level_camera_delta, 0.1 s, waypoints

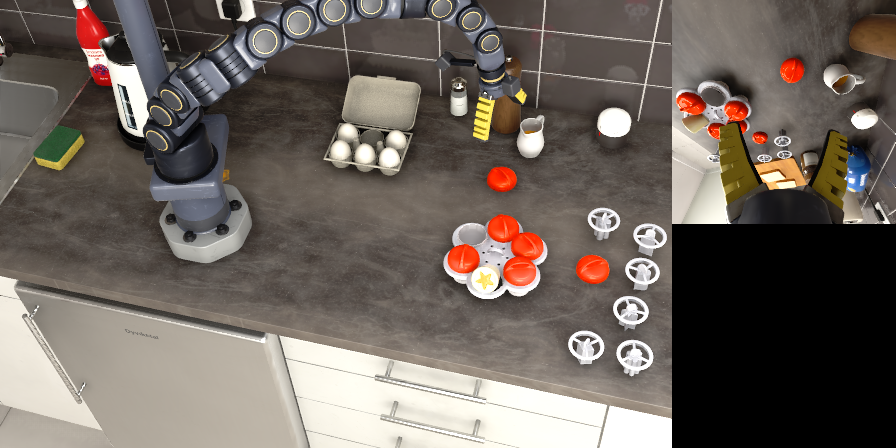R 167 1089 1156, 16 99 -6, 67 -6 74, 75. Camera 1278, -8 75 65, 99 11 0

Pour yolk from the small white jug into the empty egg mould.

R512507515506515499499
